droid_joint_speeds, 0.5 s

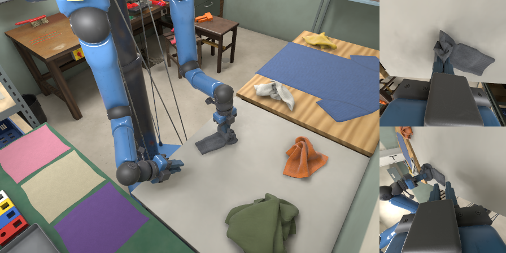R joints 35 -5 105 57 -112 -4, 391 -224 261, 21 80 -56, -14 -54 -83, 17. L joints -26 2 106 -9 -110 6, 415 86 218, 4 14 -99, -30 -94 -15, 7. Torso joints 720. Base. Camera 780 -615 1047, -44 53 -72, 79 61 -3

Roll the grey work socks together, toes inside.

[0.00, 0.00, 0.00, 0.00, 0.00, 0.00, 0.82, -0.39, 0.05, -0.20, -0.51, -0.01, 0.13, 0.95, 0.000, 0.000, 0.000, 0.000]
